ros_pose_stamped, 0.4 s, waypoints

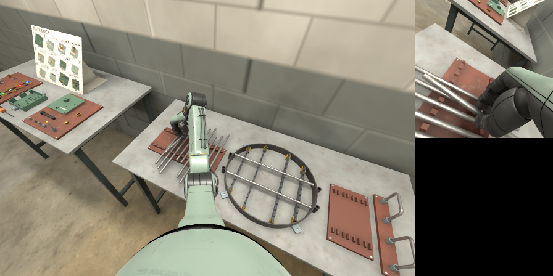R 744 90 85, -8 -11 -99, 63 77 -13, 6, tips 19 43 148, 30 68 150, 8 68 150, -13 50 69. Head -3 49. Camera 109 -5 774, 66 -4 -75, -6 -100 0
pose: {position: {x: 0.7437, y: 0.0897, z: 0.0849}, orientation: {x: -0.335, y: -0.940, z: 0.063, w: 0.018}}
gripper: {position: 0.0058}
thumb: {thumb_x: 0.0193, thumb_y: 0.0434, thumb_z: 0.1485}
index: {index_x: 0.0305, index_y: 0.0682, index_z: 0.1503}
middle: {middle_x: 0.0081, middle_y: 0.0684, middle_z: 0.1497}
ring: {ring_x: -0.0135, ring_y: 0.0504, ring_z: 0.0689}
head: {pan: -0.056, tilt: 0.849}

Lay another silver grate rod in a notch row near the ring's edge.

pose: {position: {x: 0.7185, y: -0.0043, z: 0.0872}, orientation: {x: -0.472, y: -0.880, z: 0.056, w: 0.022}}
gripper: {position: 0.0000}
thumb: {thumb_x: 0.0225, thumb_y: 0.0689, thumb_z: 0.1388}
index: {index_x: 0.0281, index_y: 0.0553, index_z: 0.1455}
middle: {middle_x: 0.0073, middle_y: 0.0573, middle_z: 0.1446}
ring: {ring_x: -0.0135, ring_y: 0.0514, ring_z: 0.0671}
